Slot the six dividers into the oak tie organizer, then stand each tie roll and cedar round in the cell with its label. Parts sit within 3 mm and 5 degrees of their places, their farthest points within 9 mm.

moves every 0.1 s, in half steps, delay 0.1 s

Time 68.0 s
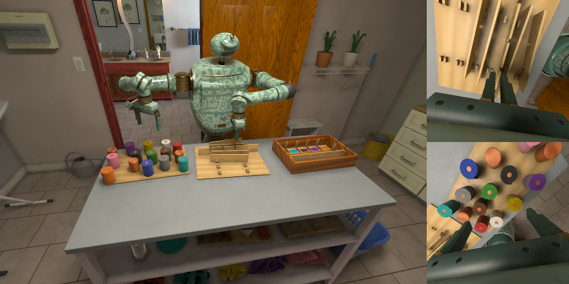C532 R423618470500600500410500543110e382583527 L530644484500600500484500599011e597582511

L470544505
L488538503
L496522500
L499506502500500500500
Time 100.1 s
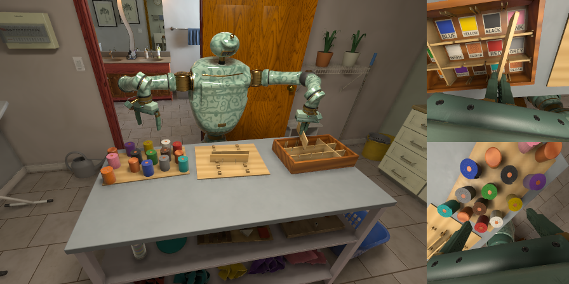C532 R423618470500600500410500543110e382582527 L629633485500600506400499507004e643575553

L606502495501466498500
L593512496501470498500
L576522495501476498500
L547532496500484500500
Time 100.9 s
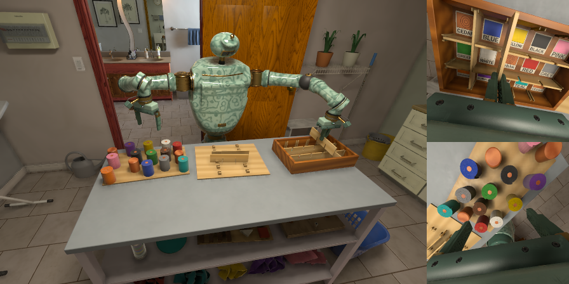C532 R423618470500600500410500543110e382582527 L652641484499600506402500481004e643580552

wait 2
L500498500
L500500500
L498504499
L498510499501500498500
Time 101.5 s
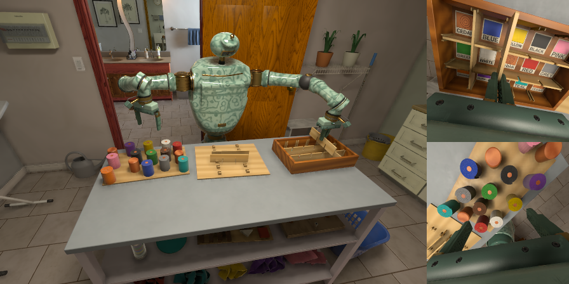C532 R423618470500600500410500543110e382582527 L652641483499600506402500481004e643580551

L500510500
L500508500
L501506498
L500506496
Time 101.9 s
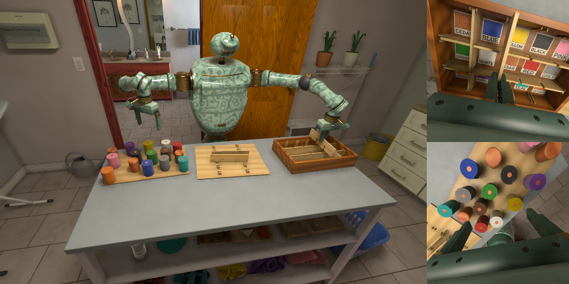C532 R423618470500600500410500543110e382582527 L652643483500600507402501481004e642581551

L500506496
L501506498497500501500
L500506500494500500500
L499508502492500499500
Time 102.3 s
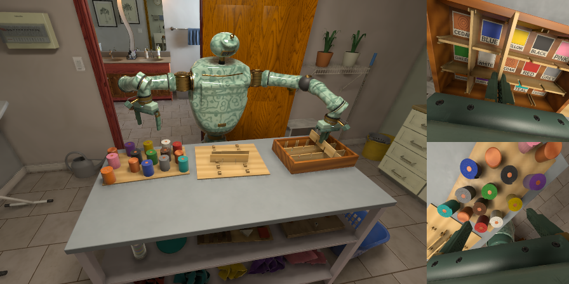C532 R423618470500600500410500543110e382582527 L652645483499600506402500481004e643582551

L499510502492500499500
L499510502
L499508502
L501510503
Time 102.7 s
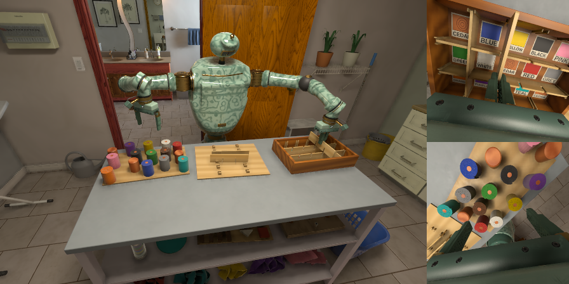C532 R423618470500600500410500543110e382582527 L652647483500600501402500481004e644583554

L501512503
L499512502
L500510500
L500510500
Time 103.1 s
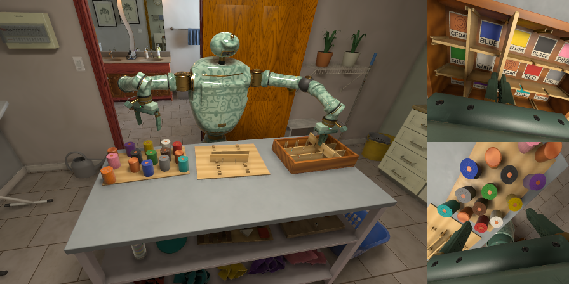C532 R423618470500600500410500543110e382582527 L652649483500600501402500481004e644584554

L499512502
L499512502
L500512500
L500510500
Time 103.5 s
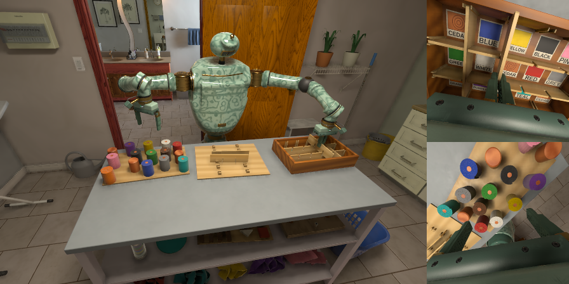C532 R423618470500600500410500543110e382582527 L652652483500600501402500481004e644585553

L499510502
L499512502
L500512500
L500512500
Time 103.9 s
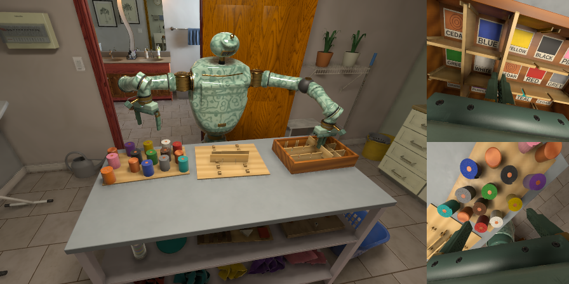C532 R423618470500600500410500543110e382582527 L652654483500600501402500481004e643586553

L500512500
L500512500498500499500
L500510500
L499510502
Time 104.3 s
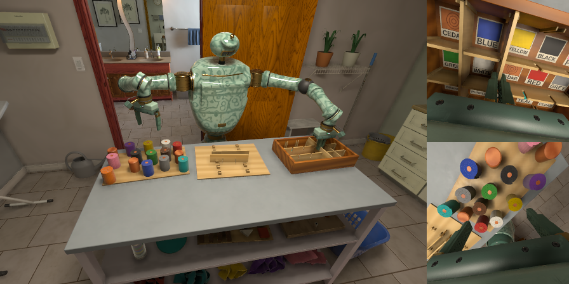C532 R423618470500600500410500543110e382582527 L652657483500600501402501481004e643587553

L500512500
L500512500
L500512500
L499510502
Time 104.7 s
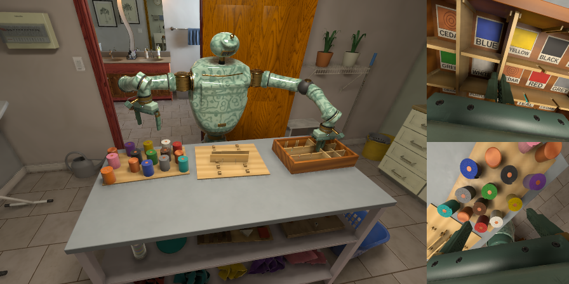C532 R423618470500600500410500543110e382582527 L652659483500600501402501481004e643588553

L500510500
L500506500
hold
hold
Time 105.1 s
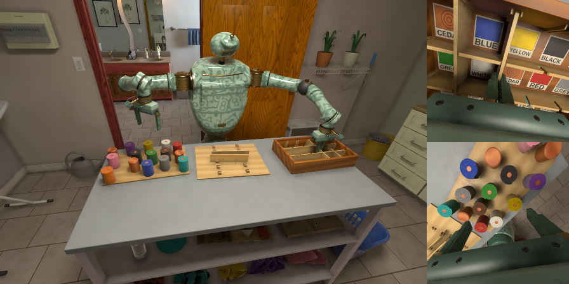C532 R423618470500600500410500543110e382582527 L652660483500600501402501481004e643588553

L500500500
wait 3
L500500500500500500512
hold
hold
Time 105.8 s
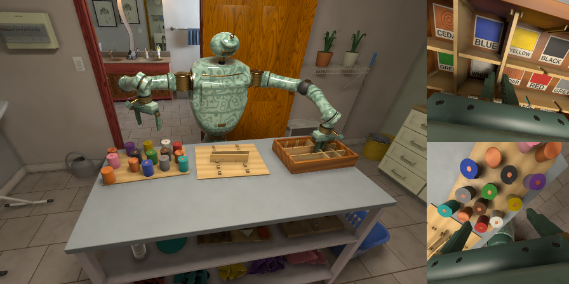C532 R423618470500600500410500543110e382582527 L652661483500600501402501481016e643589553

hold
L499496502
L499478502
L499456502
L491430501500506500500
